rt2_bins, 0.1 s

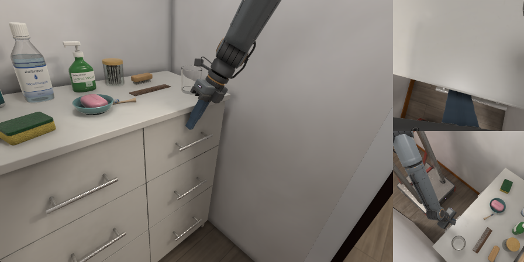R 715 -179 143, 28 28 -92, 9 -96 -27, 0. Camera 248 284 492, 60 -63 -49, -70 -71 7

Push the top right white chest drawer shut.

0 114 128 132 128 128 128 175
